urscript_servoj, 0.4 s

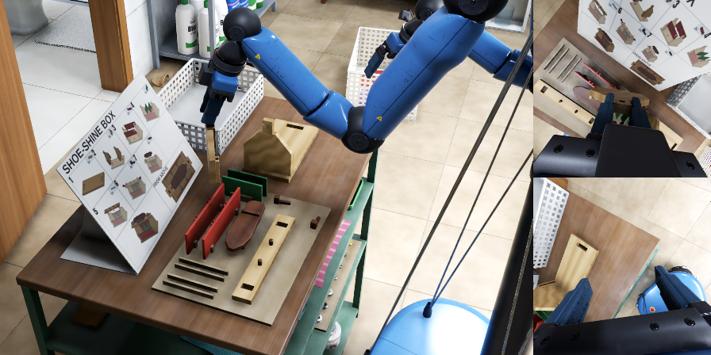R joints -5 -18 134 0 -91 -136, 398 -186 201, 42 4 -91, -56 -78 -29, 94. L joints 16 21 112 -3 -113 25, 558 368 312, 32 14 -94, 66 -74 11, 26. Torso joints 831. Base. Camera -273 1386 1152, 44 -66 -61, -83 -56 1
servoj([-0.0914, -0.3150, 2.3350, 0.0037, -1.5851, -2.3756]) # right
rq_move(0) # right
servoj([0.2868, 0.3746, 1.9487, -0.0520, -1.9717, 0.4318]) # left
rq_move(185) # left
set_torso([0.831])
set_base([0.000, 0.000, 0.0000])

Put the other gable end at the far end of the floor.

servoj([0.1783, 0.3858, 2.0005, -0.0061, -1.9460, 0.2646]) # left
rq_move(255) # left
set_base([0.000, 0.000, 0.0002])
